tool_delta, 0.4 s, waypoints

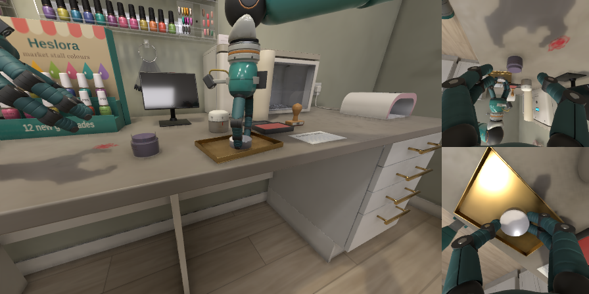R 44 102 333, 1 100 0, 27 0 96, 41, tips 0 -32 145, 12 26 147, -12 26 146. L -225 35 247, 56 75 35, -53 0 85, 75, tips 0 47 146, 12 -45 146, -12 -45 147. Camera 124, 0 35 94, 100 0 0

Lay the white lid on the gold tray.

R500500500500500500506t500496500i500503500m500504500 L500500500500500500501t500499500i500500500m500500500
